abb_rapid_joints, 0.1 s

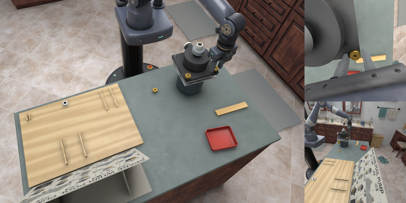R joints -21 45 64 0 71 -167, 572 198 1040, 0 0 -100, -15 99 0, 34. Torso joints 570. Base. Camera 1113 -318 1782, -51 21 -83, 33 94 3
MoveAbsJ [-21.2,45.5,63.5,-0.2,70.7,-167.2], vmax, fine, tool0;
g_MoveTo 34.1;
Set_torso [570.1];
Set_base [0.0,0.0,0.0];

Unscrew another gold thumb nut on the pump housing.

MoveAbsJ [-21.2,45.6,63.6,-0.3,70.6,-159.9], vmax, fine, tool0;
Set_base [0.1,-0.1,0.0];
